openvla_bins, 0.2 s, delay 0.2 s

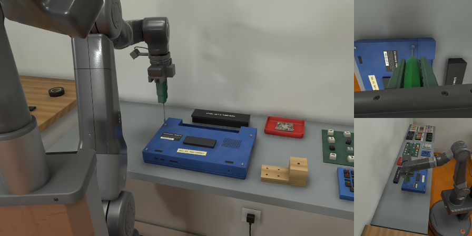R -47 -70 1121, 5 88 47, 28 -46 84, 24. Base. Camera 1438, -5 -88 -47

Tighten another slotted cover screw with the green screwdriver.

127 129 129 123 51 87 0 128 128 128
